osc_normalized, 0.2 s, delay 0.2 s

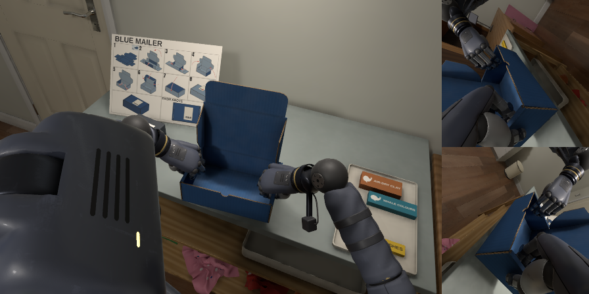R 518 -110 918, 41 4 -91, -11 99 0, 4, tips 15 37 125, 20 56 125, 3 57 126, -12 57 122, -28 53 109. L 495 123 918, 40 4 -92, -11 99 0, 4, tips 15 -33 125, 22 -52 126, 4 -53 125, -12 -53 123, -28 -49 109. Base. Camera -27 -184 1601, 67 28 -69, 40 -92 1

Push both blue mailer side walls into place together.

[0.000, 0.000, 0.000, 0.000, 0.000, 0.000, 1.00, 0.000, 0.000, 0.000, 0.000, 0.000, 0.000, 0.000, 0.000, 0.000, 0.000, 0.000, 0.000, 0.000, 0.000, 0.000, 0.000, 0.000, 0.000, 0.000, 0.000, 0.000, 1.00, 0.000, 0.000, 0.000, 0.000, 0.000, 0.000, 0.000, 0.000, 0.000, 0.000, 0.000, 0.000, 0.000, 0.000, 0.000, 0.125, 0.000, -0.001]
